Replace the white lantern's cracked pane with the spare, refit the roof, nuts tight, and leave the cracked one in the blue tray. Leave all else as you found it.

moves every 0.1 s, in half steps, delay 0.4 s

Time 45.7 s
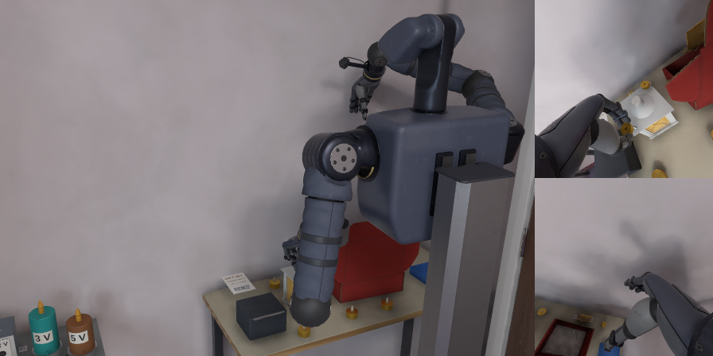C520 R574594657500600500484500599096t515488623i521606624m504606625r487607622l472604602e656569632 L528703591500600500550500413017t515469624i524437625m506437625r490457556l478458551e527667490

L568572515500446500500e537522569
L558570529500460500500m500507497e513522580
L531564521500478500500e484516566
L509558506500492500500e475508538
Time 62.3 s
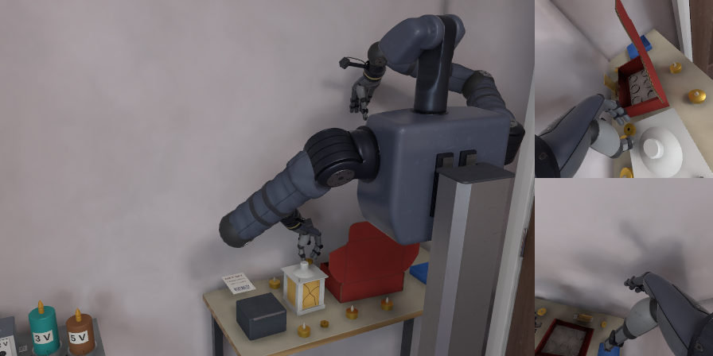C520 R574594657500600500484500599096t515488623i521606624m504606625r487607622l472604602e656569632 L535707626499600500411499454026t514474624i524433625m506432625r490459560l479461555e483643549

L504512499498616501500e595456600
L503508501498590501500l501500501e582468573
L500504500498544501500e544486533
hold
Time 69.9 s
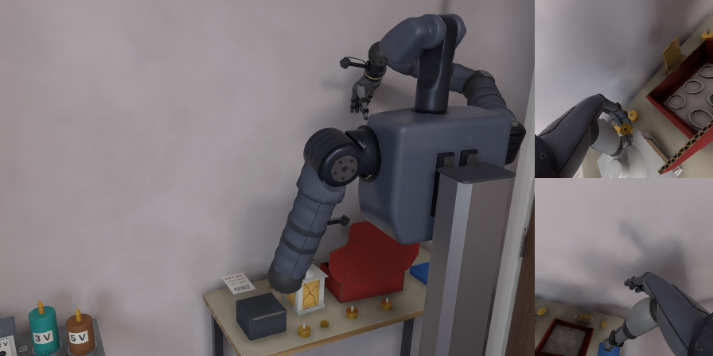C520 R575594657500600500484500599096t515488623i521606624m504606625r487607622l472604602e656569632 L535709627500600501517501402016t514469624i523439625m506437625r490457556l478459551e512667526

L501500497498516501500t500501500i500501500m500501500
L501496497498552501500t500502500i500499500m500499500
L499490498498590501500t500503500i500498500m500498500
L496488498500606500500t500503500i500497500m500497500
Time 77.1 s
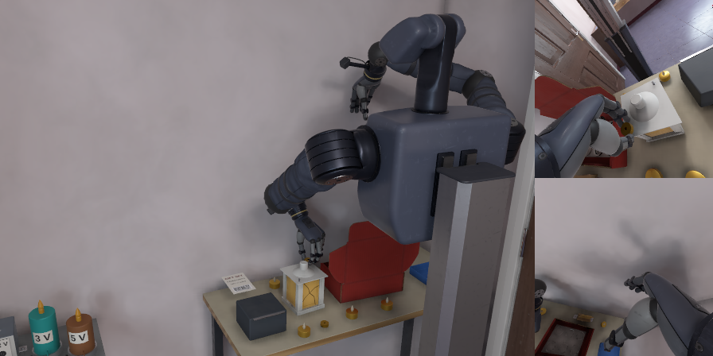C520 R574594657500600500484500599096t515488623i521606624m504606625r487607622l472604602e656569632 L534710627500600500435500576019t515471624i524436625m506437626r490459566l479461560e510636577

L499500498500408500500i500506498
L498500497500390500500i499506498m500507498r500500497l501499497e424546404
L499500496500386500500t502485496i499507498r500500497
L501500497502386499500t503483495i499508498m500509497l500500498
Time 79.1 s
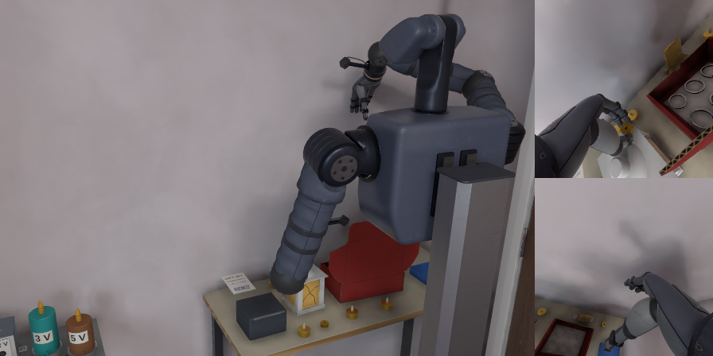C520 R574594657500600500484500599096t515488623i521606624m504606625r487607622l472604602e656569632 L534710627500600500517500401016t515468624i524437625m505438625r490457556l478458551e513668526

L500492500500558500500t500502500i500498500m500498500
L500488500500594500500t500502500i500497500m500497500
L498486501499606498500
L496488501499606498500i500500499e418438554
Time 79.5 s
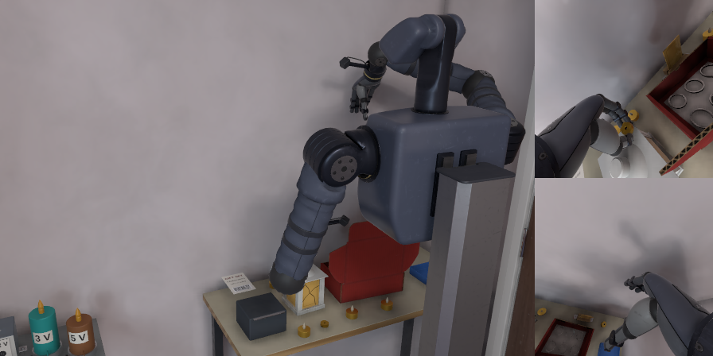C520 R574594657500600500484500599096t515488623i521606624m504606625r487607622l472604602e656569632 L534710627500600500514500401018t515470624i524436625m505438625r490457556l478458551e511667526

L497492502499604498500t500501500i500501500m500498500r500501502l500501501e450448562
L499496503499604498500t500502500i500500501r500501504l500502503e478456572
L501498502499608498500i500499501m501498500l501503504
L501498502501612497500i500499500r500501506l501501505
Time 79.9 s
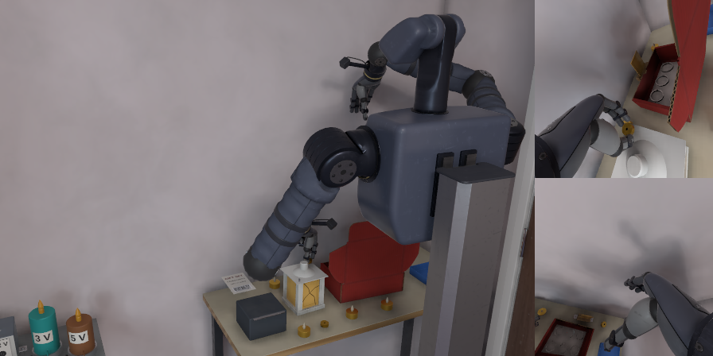C520 R574594657500600500484500599096t515488623i521606624m504606625r487607622l472604602e656569632 L534708627499600499450499413023t515472624i524433625m505435625r490457556l478458551e491655535

L501500502499616498500t500501500
L501504502499616498500r500501505l500500503
L503508501497616499500r500500502
L503512501497614499500r500500502l500500502
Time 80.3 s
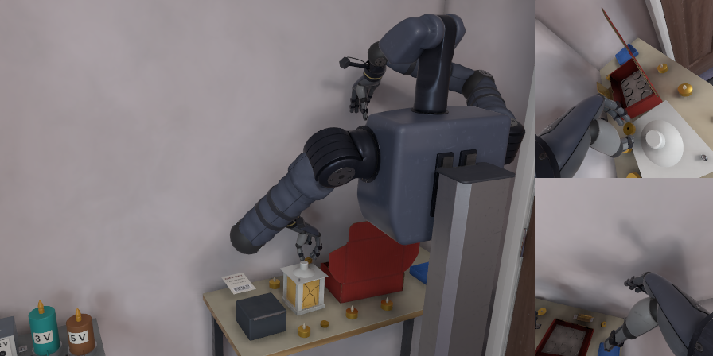C520 R574594657500600500484500599096t515488623i521606624m504606625r487607622l472604602e656569632 L534707627498600500403499474026t515473624i524433626m506432625r490459560l479461555e490647552

L501508502498582501500
L500502500498536501500
hold
hold
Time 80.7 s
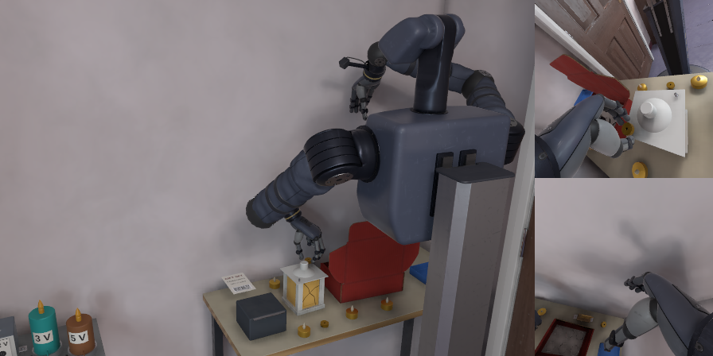C520 R574594657500600500484500599096t515488623i521606624m504606625r487607622l472604602e656569632 L534709627500600501417500556027t515474624i524432625m506432625r490460565l478461559e505638573

hold
hold
Lt500496500i500505500m500505500
L504498499
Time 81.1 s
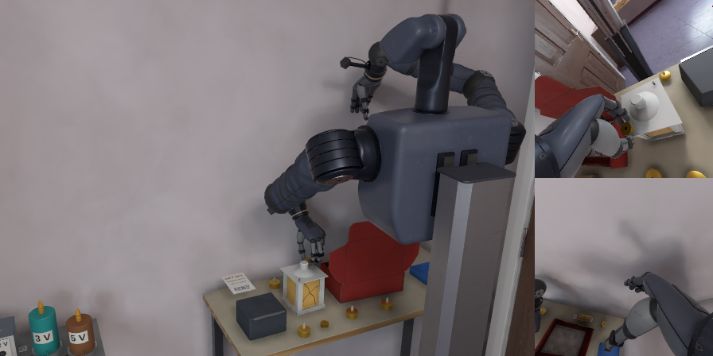C520 R574594657500600500484500599096t515488623i521606624m504606625r487607622l472604602e656569632 L534709627500600500435500576027t515474624i524432625m506432625r490460566l478461560e510636577

Lt500496500i500505500m500505500
L499500498500498500500t500496500i500501500m500499500
L497500499500492500500t501494499i499503499m500503499r500500499l500500499
L500500500500480500500t502487496i499507498m499507497r500500497l500500497
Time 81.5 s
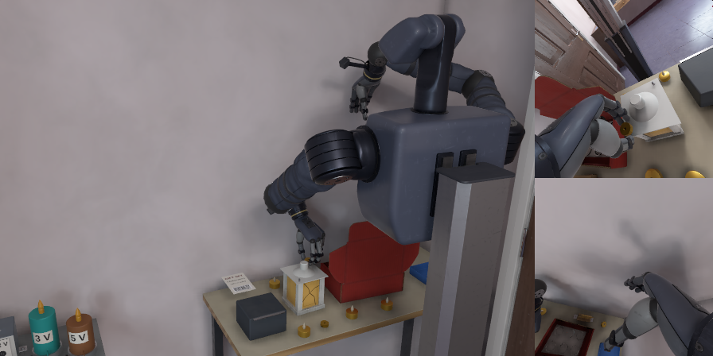C520 R574594657500600500484500599096t515488623i521606624m504606625r487607622l472604602e656569632 L534710627500600500435500576022t515472624i524435625m506434626r490460566l478461560e510636577

L502502499500444500500t503482494i498510497m499511496l501500497
L501500497502408499500r500500497
L499500498502390499500m500508497r500500497l501499498e424546404
L499500498500386500500t501481494i498510497m500508497l501499498
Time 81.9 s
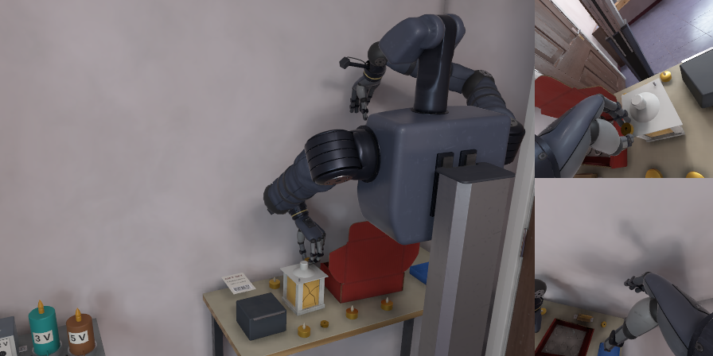C520 R574594657500600500484500599096t515488623i521606624m504606625r487607622l472604602e656569632 L534709627500600500431500573018t514470624i524437625m506436626r490460566l478461559e508637575

L501500497500386500500r500500497l500500498
L501500497503386501500l500500498
L502500499503390501500t503482494r500499497l500500498e486538406
L502500499502396499500
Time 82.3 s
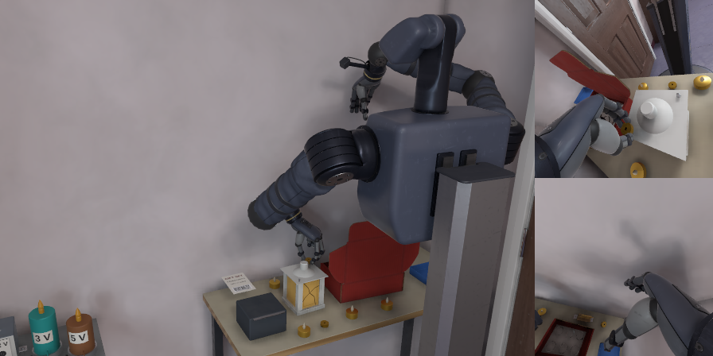C520 R574594657500600500484500599096t515488623i521606624m504606625r487607622l472604602e656569632 L534709627499600500401499514016t515469624i524438625m506438625r490460562l479460556e494646557

L502500499502398499500r500499498l500499498e533548430
L502500499501396502500
L502500499501394502500r499499498
L502500499501390502500
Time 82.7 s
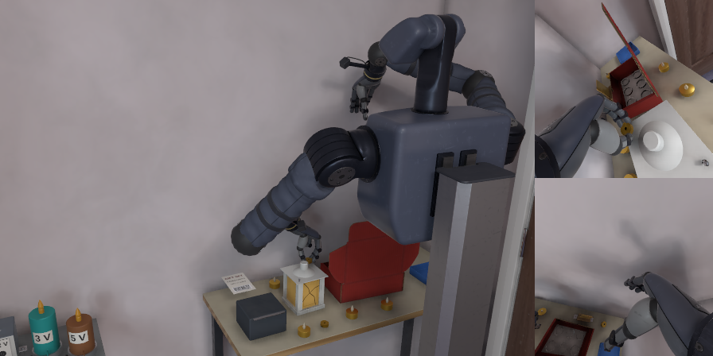C520 R574594657500600500484500599096t515488623i521606624m504606625r487607622l472604602e656569632 L534709627499600499423499437015t514468624i524438625m506438625r490459559l479460553e490653538

L502500499501414502500
L502500499501460502500
L500500500499490503500
L499500498
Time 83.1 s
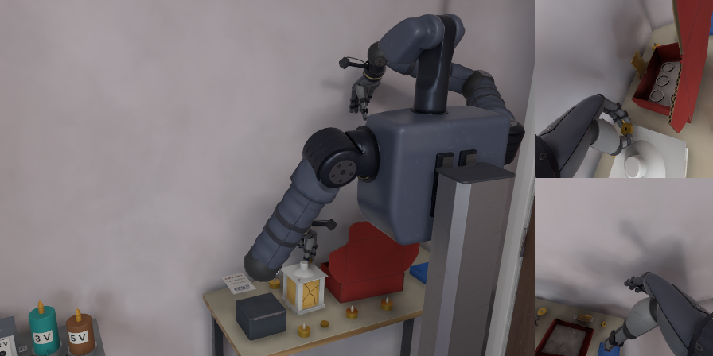C520 R574594657500600500484500599096t515488623i521606624m504606625r487607622l472604602e656569632 L535709627501600500489500401015t514468624i524438625m506438625r490458557l478459551e507665527

Lt503484495r500499499l500499500
L499500498500502500500t501492498i499505499m500504499r500499500
L500500500500506500500t499500500i499500500m500499500r500501500l500501500
L500496500498536501500t499502500i500499500m500498500r500501500l500501500
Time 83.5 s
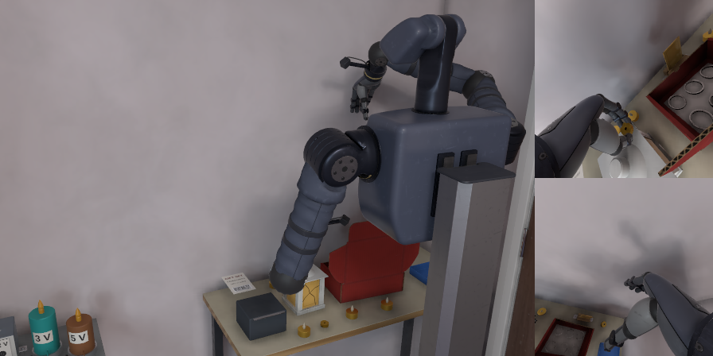C520 R574594657500600500484500599096t515488623i521606624m504606625r487607622l472604602e656569632 L535709627500600500517500402015t514468624i524438625m506438625r490458556l478459551e513668526

L500490500498580501500t500502500i500497500m500497500
L498488501500604500500t500504500i500497500m500497500
L496488501501608497500i500497500
L497490499499606498500i500498500m500498500r500501502l501500501e432440557
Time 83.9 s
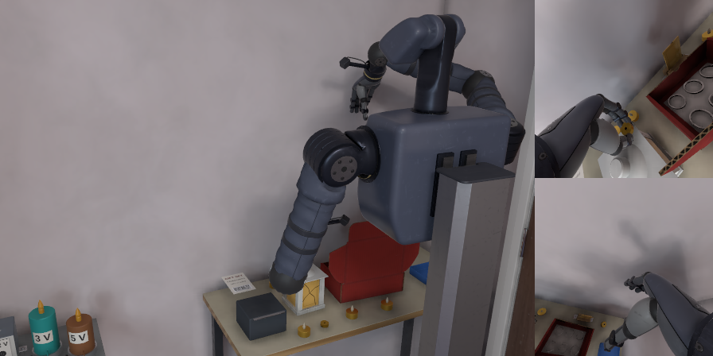C520 R574594657500600500484500599096t515488623i521606624m504606625r487607622l472604602e656569632 L535709627500600500512500401018t514470624i523437626m505437626r490458556l478459551e510666527

L498494501499604498500t501501500r500501504l501502503e468452567
L502496503499606498500m501499500l501501505
L502496503501610497500r500500506l500501503
L501498502499614496500
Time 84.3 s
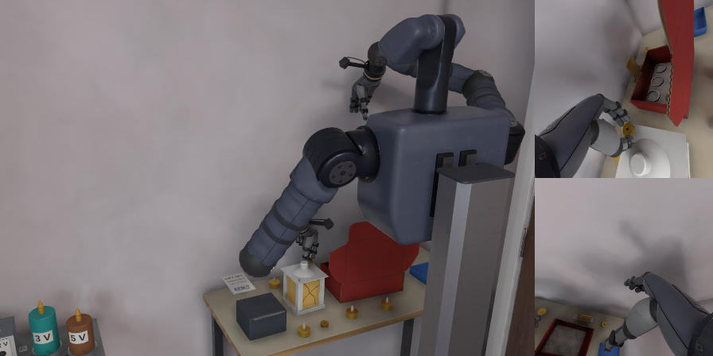C520 R574594657500600500484500599096t515488623i521606624m504606625r487607622l472604602e656569632 L534707627499600500442499419025t514473624i524433626m505433626r490459556l478459551e490654536

L501504502499616498500r500500504l500500502
L503506501499616498500
L503510501497616499500r500500502
L503510501498602501500l501500502
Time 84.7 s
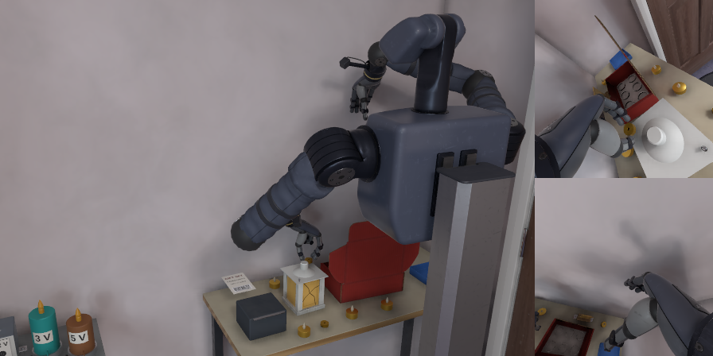C520 R574594657500600500484500599096t515488623i521606624m504606625r487607622l472604602e656569632 L534707627499600500401499485027t515474624i524433626m506432626r490460562l478460556e491646554

L503504501498560501500
hold
Ll500500501
hold
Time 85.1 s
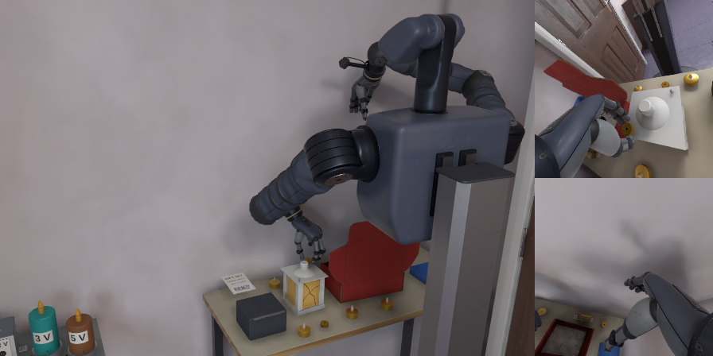C520 R574594657500600500484500599096t515488623i521606624m504606625r487607622l472604602e656568632 L534709627500600500423500564027t515474624i524433626m506432626r490460565l478460557e507637575

hold
Lt500499500i500503499m500503499
Lt500495500i500507499m500506499
Li500506500m500505500
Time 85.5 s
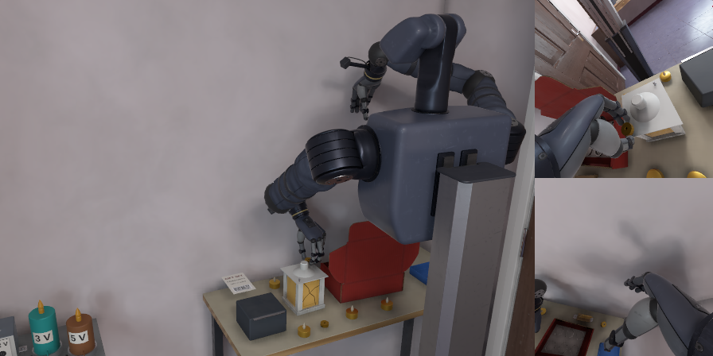C520 R574594657500600500484500599096t515488623i521606624m504606625r487607622l472604602e656569632 L534709627500600500435500576027t515474624i524433626m506432626r490460566l479461559e510636577

L499502498500498500500t500496500m500504500
L499502498502492499500i500501499m500501499
L499500498500480500500t501490497i499504498m500504498r500500498l501500498
L500502500500444500500t502482494i499507497m499508496r500500497
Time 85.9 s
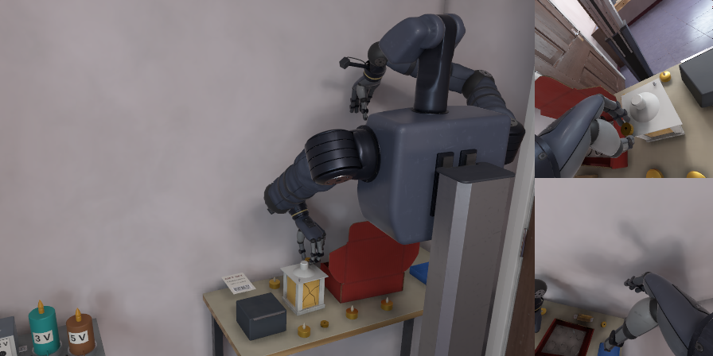C520 R574594657500600500484500599096t515488623i521606624m504606625r487607622l472604602e656569632 L535709627500600500434500576020t515471624i524437625m506436625r490460566l478461559e510636577

L500502500501408502500t503481493i499508497m499509496r500500497l501500497
L499500498502390499500t502481494i498509498m499509497r500500497e424546404
L501500497502386499500t502482494m500509497r500500497l500500498
L501500497502386499500i498509497r500500497l500500498
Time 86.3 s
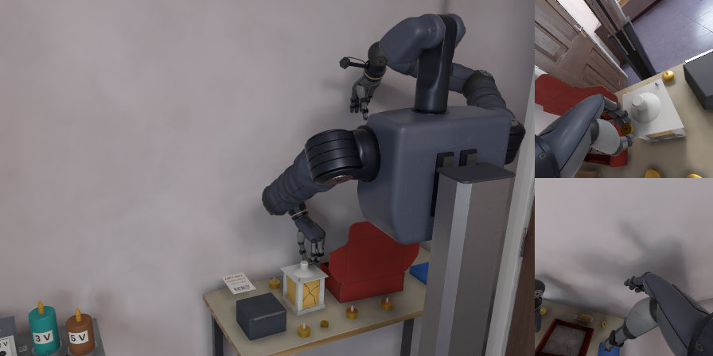C520 R574594657500600500484500599096t515488623i521606624m504606625r487607622l472604602e656569632 L535709627500600500426500567017t514470624i524438625m506436625r490460565l479461558e505638572

L502500499502388499500r500500497l500500498
L502500499502390499500e487538408
L502500499500394500500t504483494i498509497r500499497l500499498
L502500499500396500500e533548430
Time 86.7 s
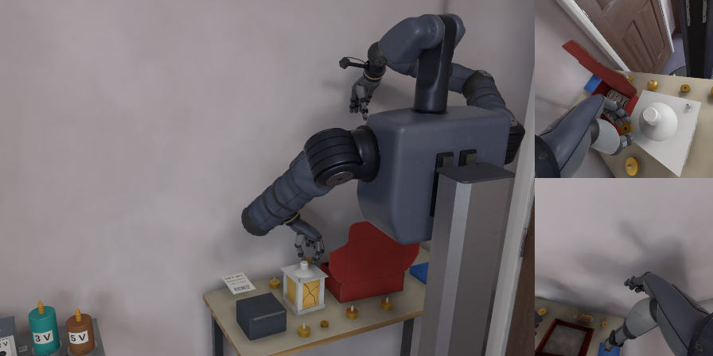C520 R574594657500600500484500599096t515488623i521606624m504606625r487607622l472604602e656569632 L534709627499600500400499493015t514468624i524438625m505437625r490460561l479460555e491648552

L502500499503398501500
L502500499503394501500r500499499l500499498
L503500501501390502500
L502500499499416503500
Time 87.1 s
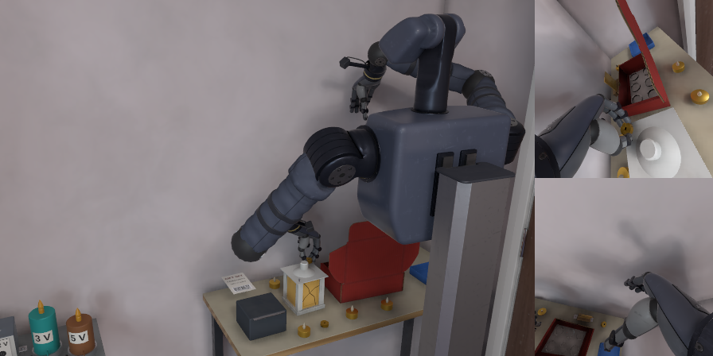C520 R574594657500600500484500599096t515488623i521606624m504606625r487607622l472604602e656569632 L535709627500600499436499423015t514468624i524438625m506437625r490459558l479460553e492656534

L500500500499460503500r499499499
hold
hold
Lt502489497i499507498m500506498r500499499
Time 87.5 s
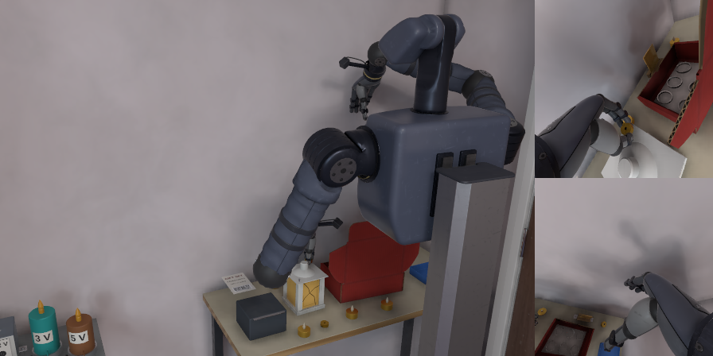C520 R574594657500600500484500599096t515488623i521606624m504606625r487607622l472604602e656569632 L535709627501600500507500400015t515468624i524438625m506437625r490458557l478459551e512667526

hold
L502498499t501489497
L502496499t500490497m500505498
L500492500i498506498
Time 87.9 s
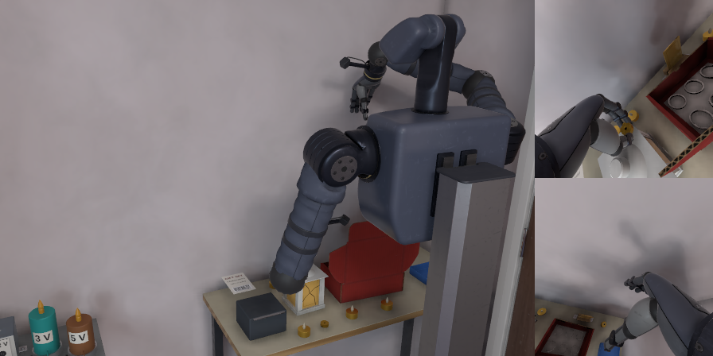C520 R574594657500600500484500599096t515488623i521606624m504606625r487607622l472604602e656569632 L535709627500600500517500401016t515468624i524438625m506438625r490458556l478459551e513667526

L499488498t501491498
L499484498
L500486500t501491498
L501488502i499505499m501504499
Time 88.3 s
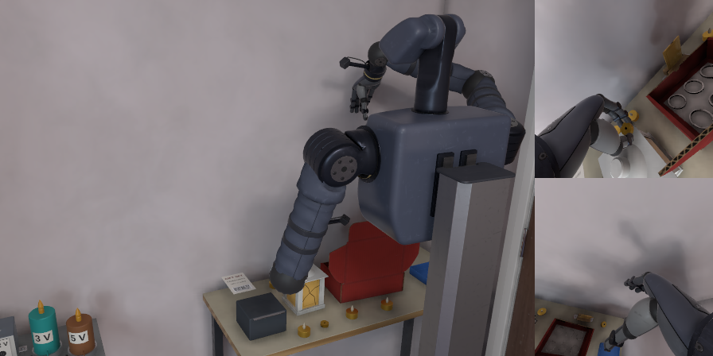C520 R574594657500600500484500599096t515488623i521606624m504606625r487607622l472604602e656569632 L535709627500600500517500401016t515469624i524438625m506437625r490457556l478459551e513667526

hold
L500496500
hold
hold
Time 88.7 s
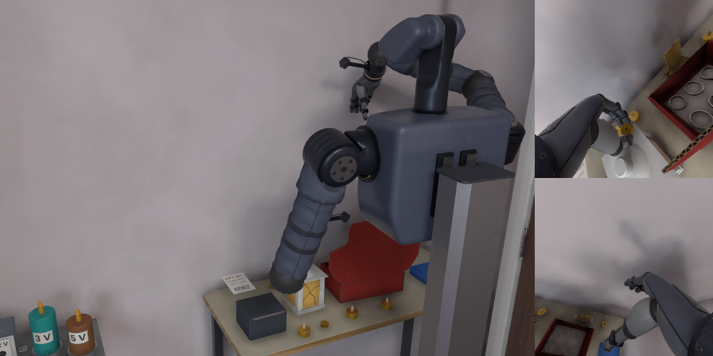C520 R574594657500600500484500599096t515488623i521606624m504606625r487607622l472604602e656569632 L535706627500600500517500401017t515470624i523438625m506438625r490457556l478459551e513667527

hold
hold
hold
hold
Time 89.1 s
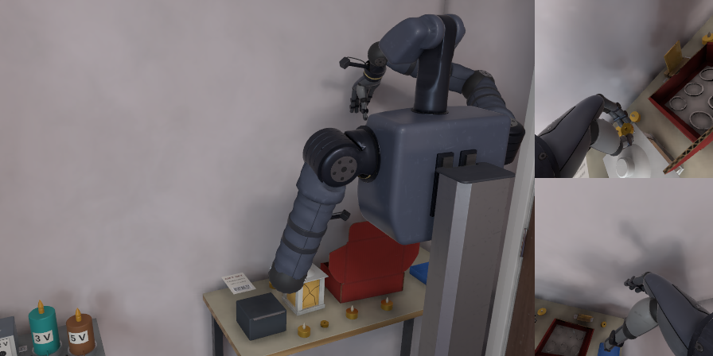C520 R574594657500600500484500599096t515488623i521606624m504606625r487607622l472604602e656569632 L535705627500600500517500401017t515470624i523438625m507437625r490457556l478459551e513667527

L499500498
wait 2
L500494500
L502472499
L507444496
L524418479500506500500
L543406459500514500500
L552418430500522500500t501490497m500506497
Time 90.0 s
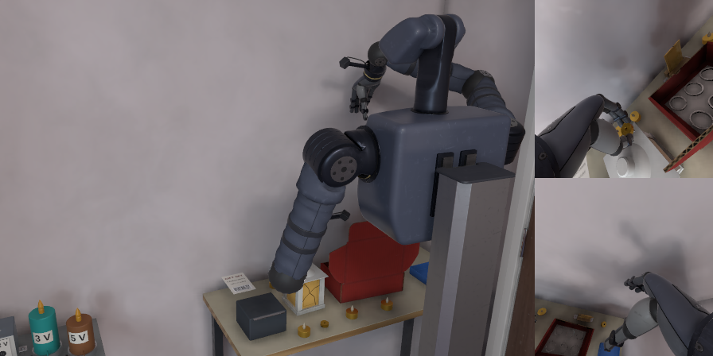C520 R574594657500600500484500599096t515488623i521606624m504606625r487607622l472604602e656569632 L535704627500600500517500401017t515470624i523438625m507437625r490457556l478459551e513667527

L554444404500526500500t501489497i499506498
L542494390498526501500t501487496i499507498m499507497
L531542388498526501500
L530580401499524498500
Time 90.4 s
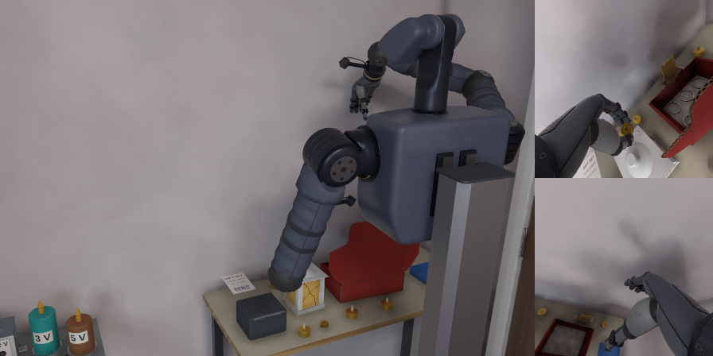C520 R574594657500600500484500599096t515488623i521606624m504606625r487607622l472604602e656569632 L541687621500600501510501401017t515470624i523438625m507437625r490457556l478459551e512667526

L537598422499522498500t501490497i499506498m500505498
L559602458499522498500t500492498i499505498m501504498
L580598490500522500500
L594590519500520500500t501491498
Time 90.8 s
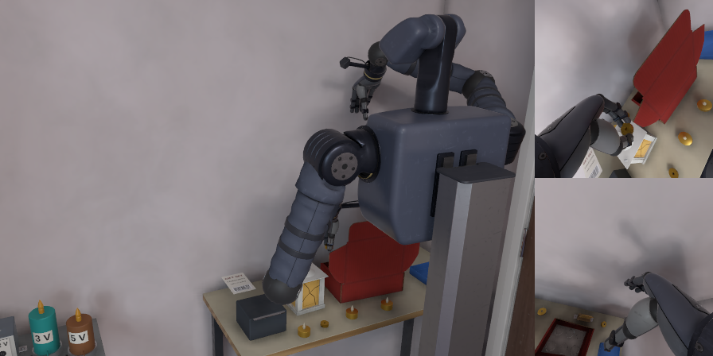C520 R574594657500600500484500599096t515488623i521606624m504606625r487607622l472604602e656569632 L549689598499600501491501400016t515469624i524438625m506438625r490457556l478459551e507666505

L599580537500516500500t501489497m500505498
L595574545500514500500t501487496i499506498m500506498
L582572544500510500500
L550568529502506499500
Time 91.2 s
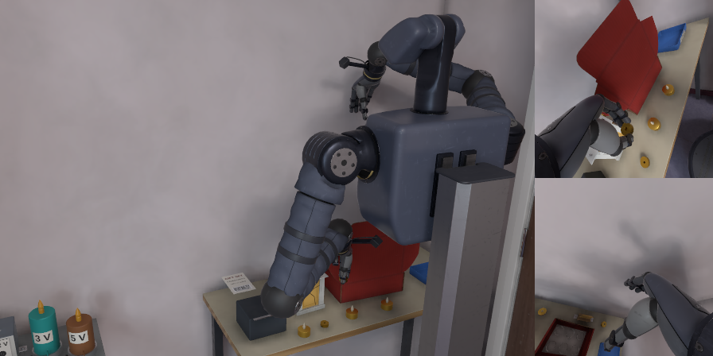C520 R574594657500600500484500599096t515488623i521606624m504606625r487607622l472604602e656569632 L563710590500600500475500403017t514470624i524439625m506437625r490457556l478459551e513668502

L518564512
L502560503
L498554501
L498532501
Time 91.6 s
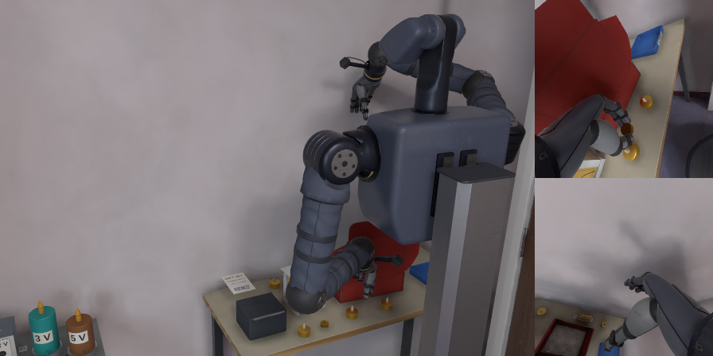C520 R574594657500600500484500599096t515488623i521606624m504606625r487607622l472604602e656569632 L582727599499600500466499406016t514469624i524438625m507437625r490457556l478459551e527671513

L500510500500500500500
L500500500
Lt502490497i499505499
Lt501494499i499503500m500503499
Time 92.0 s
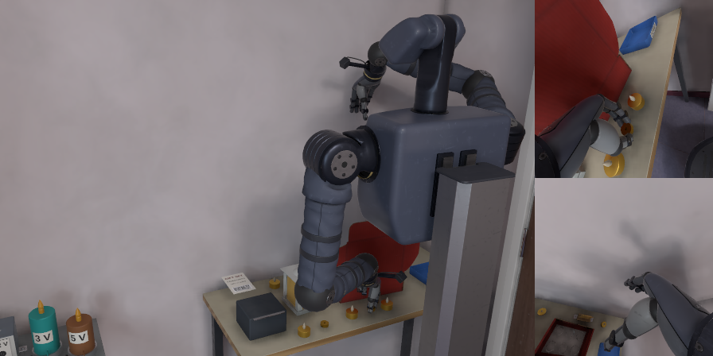C520 R574594657500600500484500599096t515488623i521606624m504606625r487607622l472604602e656569632 L583739600500600500465500406016t514469624i524438625m507437625r490457556l478459551e529671514

Lt500498500i500501500m500501500
Lt500501500i500499500m500499500
L500502500t500501500i500498500m500498500
L500496500t500503500i500497500m500497500
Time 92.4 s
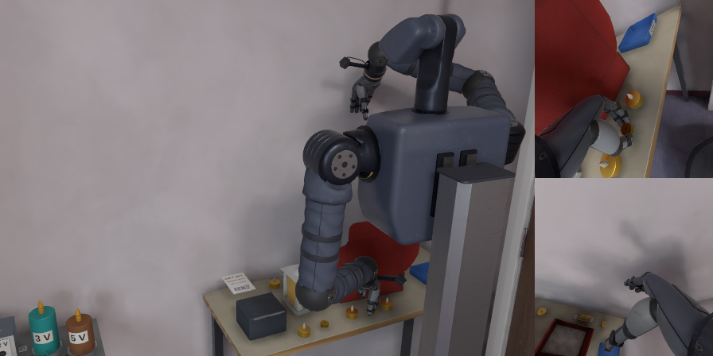C520 R574594657500600500484500599096t515488623i521606624m504606625r487607622l472604602e656569632 L583739600500600500465500406017t515470624i524438625m507437625r490457556l478459551e529671514

L500470500t500504500i500496500m500496500e487498502
L499440498t500512500i500487500m500488500r500502504l500501503
L488420493500502500500
L472412483500504500500r500502507l501502506
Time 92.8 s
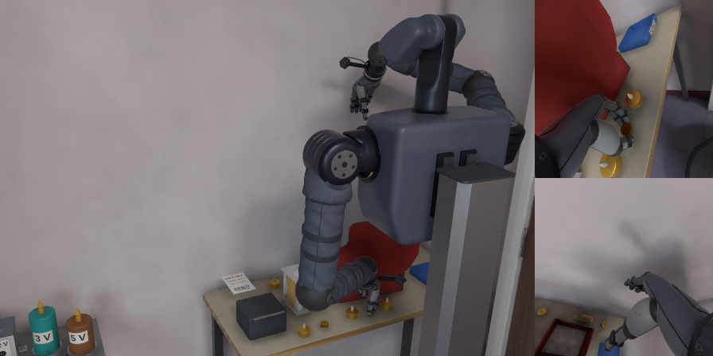C520 R574594657500600500484500599096t515488623i521606624m504606625r487607622l472604602e656569632 L583739600500600500465500406021t514472624i524436625m507435625r490457556l478459551e529671514

L441418470500506500500l501501503
L412428458500508500500t501501500r500500504
L391438462498510501500r500500502l500500502
L381444473497510499500r500500502
